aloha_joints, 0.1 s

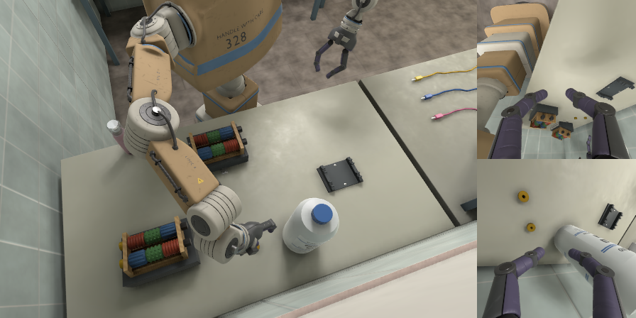R joints 106 43 -126 48 -58 49 27, 520 -413 149, 19 44 -88, 14 88 46, 38, tips 0 -28 146, 0 27 147. L joints 105 52 -100 130 -58 12 -8, 308 167 159, -1 -45 -89, 100 -2 0, 29, tips 0 23 146, 0 -22 146. Torso joints 538. Base. Camera 568 -555 882, -30 33 -90, 73 68 0
[1.833, 0.900, -1.754, 2.272, -1.012, 0.212, -0.144, 0.23, 0.000, 0.023, 0.146, 0.000, -0.022, 0.146, 1.844, 0.748, -2.192, 0.841, -1.015, 0.848, 0.476, 0.30, 0.000, -0.028, 0.146, 0.000, 0.027, 0.147, 0.538, 0.000, 0.000, 0.000]

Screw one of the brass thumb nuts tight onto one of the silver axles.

[1.833, 0.901, -1.754, 2.272, -1.012, 0.213, -0.145, 0.23, 0.000, 0.023, 0.146, 0.000, -0.022, 0.146, 1.813, 0.597, -2.346, 0.762, -0.991, 0.843, 0.372, 0.30, 0.000, -0.028, 0.146, 0.000, 0.027, 0.147, 0.538, 0.000, 0.000, 0.000]
